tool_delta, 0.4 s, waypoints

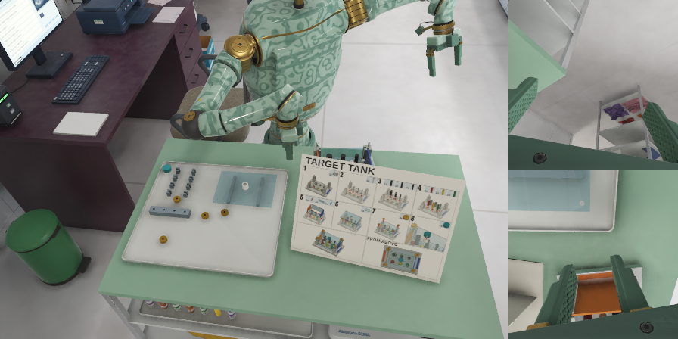R 38 921 933, 1 100 -1, -8 1 100, 36. L 602 825 1210, 18 92 -34, 87 1 49, 110. Base. Camera 1056, -6 73 68, 100 8 0

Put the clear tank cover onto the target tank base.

R633467505500500489500 L500500500500500500500 B500500500
